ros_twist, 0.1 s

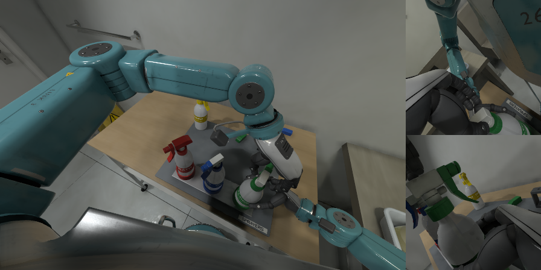R 287 -111 930, -21 93 -31, 98 22 0, 61, tips 15 6 124, 21 81 125, 4 83 125. L 278 -109 1073, 0 1 -100, 47 88 1, 33, tips 15 -22 124, 22 -71 126, 4 -70 125. Base. Camera 129 15 1397, 61 12 -78, 20 -98 0

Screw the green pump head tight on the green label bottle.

right_twist: {linear: {x: 0.000, y: 0.000, z: 0.000}, angular: {x: 0.00, y: 0.00, z: 0.00}}
right_gripper: {position: 0.046}
right_thumb: {thumb_x: 0.000, thumb_y: 0.000, thumb_z: 0.000}
right_index: {index_x: 0.000, index_y: 0.000, index_z: 0.000}
right_middle: {middle_x: 0.000, middle_y: 0.000, middle_z: 0.000}
left_twist: {linear: {x: -0.002, y: 0.001, z: -0.044}, angular: {x: 0.00, y: 0.00, z: 0.00}}
left_gripper: {position: 0.034}
left_thumb: {thumb_x: 0.000, thumb_y: 0.000, thumb_z: 0.000}
left_index: {index_x: 0.000, index_y: 0.000, index_z: 0.000}
left_middle: {middle_x: 0.000, middle_y: 0.000, middle_z: 0.000}
cmd_vel: {linear: {x: 0.000, y: 0.000}, angular: {z: 0.00}}
